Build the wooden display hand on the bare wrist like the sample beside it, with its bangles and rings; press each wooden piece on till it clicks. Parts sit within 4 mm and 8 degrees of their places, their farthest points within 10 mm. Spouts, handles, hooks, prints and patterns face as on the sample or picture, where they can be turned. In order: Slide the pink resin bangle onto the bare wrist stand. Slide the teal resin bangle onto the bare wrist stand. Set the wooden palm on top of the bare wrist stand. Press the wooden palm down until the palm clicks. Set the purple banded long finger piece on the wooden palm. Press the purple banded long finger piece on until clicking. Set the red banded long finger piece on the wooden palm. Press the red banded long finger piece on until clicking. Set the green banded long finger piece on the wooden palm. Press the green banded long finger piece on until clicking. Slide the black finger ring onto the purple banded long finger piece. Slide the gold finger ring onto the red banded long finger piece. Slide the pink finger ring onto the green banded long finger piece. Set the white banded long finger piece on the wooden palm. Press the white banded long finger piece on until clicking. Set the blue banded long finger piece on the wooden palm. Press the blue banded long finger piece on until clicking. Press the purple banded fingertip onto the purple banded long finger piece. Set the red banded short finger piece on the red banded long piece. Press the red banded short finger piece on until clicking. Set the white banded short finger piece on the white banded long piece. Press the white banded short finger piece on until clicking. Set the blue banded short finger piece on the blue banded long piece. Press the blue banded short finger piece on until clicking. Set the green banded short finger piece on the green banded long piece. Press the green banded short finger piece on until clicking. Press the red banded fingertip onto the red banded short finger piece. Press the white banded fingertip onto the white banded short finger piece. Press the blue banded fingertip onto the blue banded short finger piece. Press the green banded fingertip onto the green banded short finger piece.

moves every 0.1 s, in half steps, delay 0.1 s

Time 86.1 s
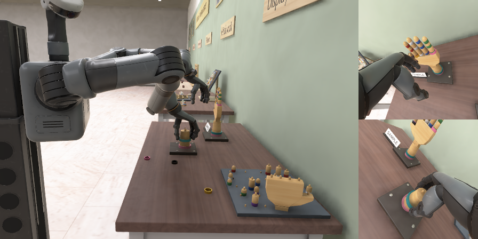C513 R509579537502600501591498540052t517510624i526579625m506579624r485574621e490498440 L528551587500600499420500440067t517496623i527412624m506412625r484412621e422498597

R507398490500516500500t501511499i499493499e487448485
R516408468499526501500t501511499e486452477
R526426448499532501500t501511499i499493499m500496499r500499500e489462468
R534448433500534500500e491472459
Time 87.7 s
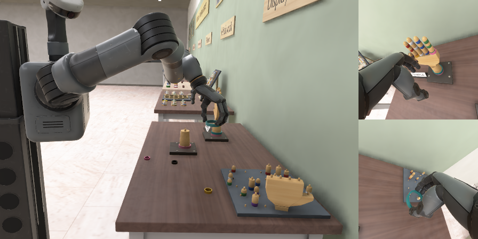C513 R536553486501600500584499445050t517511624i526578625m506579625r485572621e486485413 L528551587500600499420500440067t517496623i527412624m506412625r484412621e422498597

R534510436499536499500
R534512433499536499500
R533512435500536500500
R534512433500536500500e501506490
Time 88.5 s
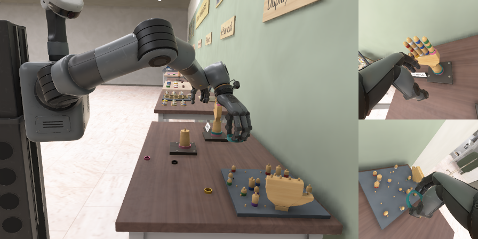C513 R551558457500600500542500409050t517511624i526578625m506579625r485572621e486490408 L528551587500600499420500440067t517496623i527412624m506412625r484412621e422498597

R536516428500538500500
R536516428500536500500
R538516426499536499500
R541518423499536499500e510522509
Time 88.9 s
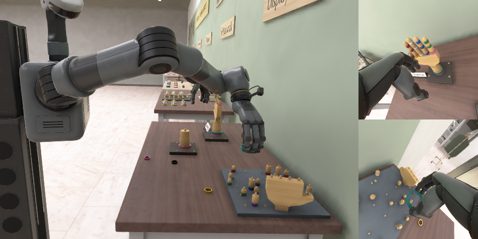C513 R559561441500600500514500401050t517511624i526578625m506579625r485572621e488495407 L528551587500600499420500440067t517496623i527412624m506412625r484412621e422498597

R543518420500536500500e511524515
R543518420500534500500e512530519
R542518422499530499500
R534514436499524499500
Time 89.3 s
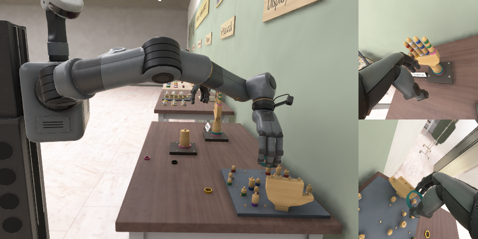C513 R569566423499600500487500401050t517511624i526578625m506579625r485572621e491502412 L528551587500600499420500440067t517496623i527412624m506412625r484412621e422498597

R525510455499516499500
R513504477499508499500
hold
hold
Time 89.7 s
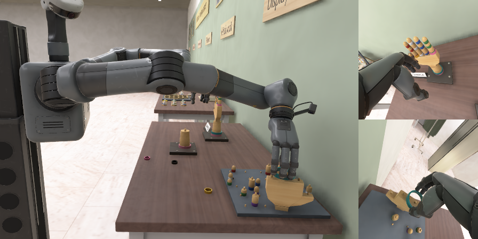C513 R574568415500600500477500403050t517511624i526578625m506579625r485572621e492506415 L528551587500600499420500440067t517496623i527412624m506412625r484412621e422498597

hold
hold
R503508500501500499500t501519497i499488498m500493498
R504518501t502530494i499482497m500490498
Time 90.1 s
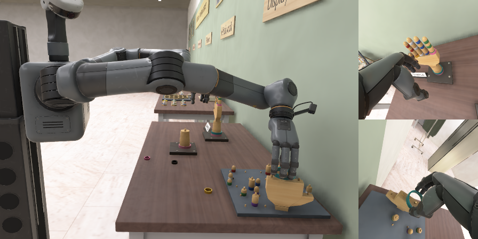C513 R574568415500600500477500403050t517512624i526578625m506579625r485572621e492507415 L528551587500600499420500440067t517496623i527412624m506412625r484412621e422498597

R501524501t503534493i498480496m500489498
R500524500t503534492i498479495m500488497r500499500
R500530500t504534492i498479495m500487497r500498500
R501540501
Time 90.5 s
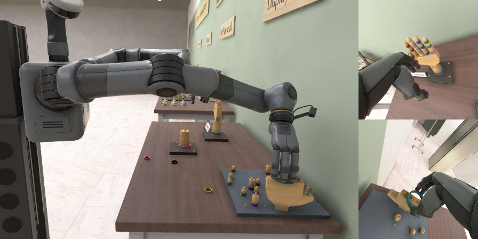C513 R574571415501600500477500403048t515513623i526577625m506578624r485572621e493509416 L528550587500600499420500440067t517496623i527412624m506412625r484412621e422498597

R501542501m500488498
R501542501503500503500
R501542501
hold
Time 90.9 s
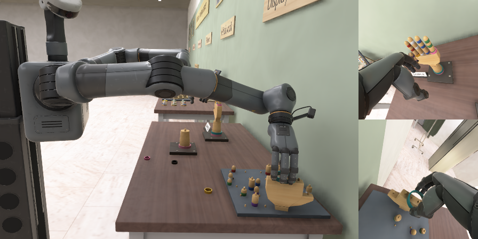C513 R574571415502600499476500403049t515512623i526576624m506578623r485570621e493510416 L527550587500600499420500440067t517496623i527412624m506412625r484412621e422498597

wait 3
R501540501
R501536501
R500528503
R498508509503494503500
R492486517503488503500e492466482
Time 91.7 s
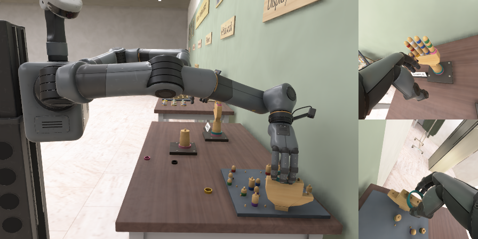C513 R574571416501600499478500403049t515512623i526577624m506578624r485570621e493508415 L528551587500600499420500440067t517496623i527412624m506412625r484412621e422498597

R478466542503480503500
R463452567501474501500t504531493i499482496
R455450581500468500500t504527492i499483496m500488497r500497500
R454460588500466500500t504528492i499482496
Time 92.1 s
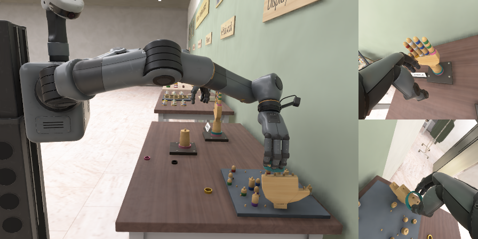C513 R567562429501600500497500400037t515520623i526572624m506576624r485570621e489498409 L528551587500600499420500440067t517496623i527412624m506412625r484412621e422498597

R456472587501464501500t505529491
R457478585501464501500t505530491e489468498
R457480583500464500500
R457480580500464500500t505527493i499484496m500489497
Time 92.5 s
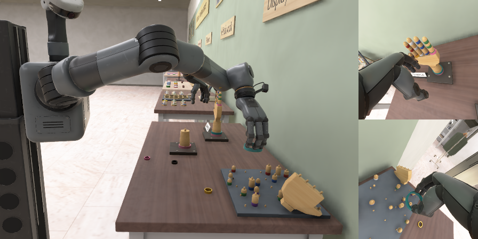C513 R557556447501600500524500403037t514520623i526572625m506575625r486567621e487491408 L528551587500600499420500440067t517496623i527412624m506412625r484412621e422498597

R458484581501464501500t505520495i499487497m500491498
R460486580501464501500
R459488577501464501500e496482516
R459488577500464500500t504521495
